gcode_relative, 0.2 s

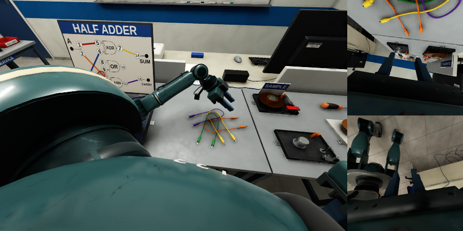R 254 -133 270, -28 -17 -94, 53 -85 -1, 30. L 554 156 134, 34 -73 -59, 91 42 1, 50. Base. Head 45 50. Camera 84 54 535, 46 45 -77, 70 -71 0

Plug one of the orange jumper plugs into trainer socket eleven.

T2 G91 G1 X34.2 Y-13.3 Z-20.2 A-0.8 B0.2 C6.7 S49.8
